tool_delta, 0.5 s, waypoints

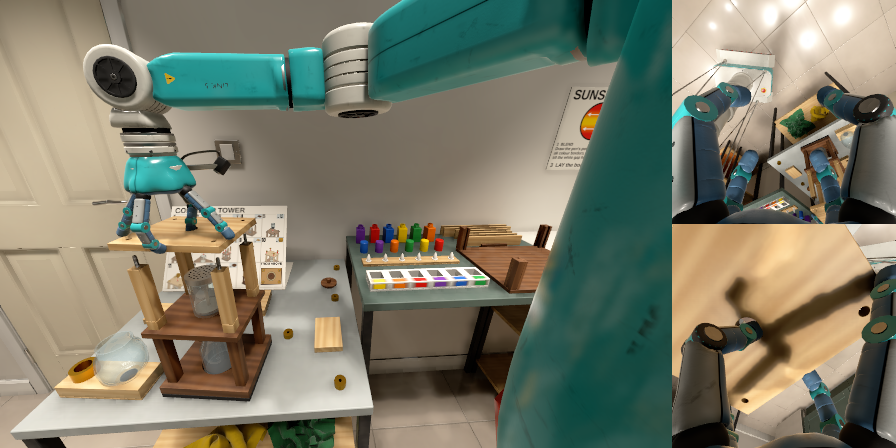R -258 143 334, 0 100 0, -7 0 -100, 52, tips 0 -32 123, 89 0 115, 0 33 123, -89 0 114. L -383 -41 -189, 0 100 0, -98 0 -18, 77, tips 0 45 123, 45 0 123, 0 -46 123, -46 0 123. Base. Head -50 20. Camera 486, 0 34 94, 100 0 0

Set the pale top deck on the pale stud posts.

R500500508500500500485t500524490i494500504m500466484r506500504 L500499500500500500501t500500500i500500500m500499500r500500500 B500500500
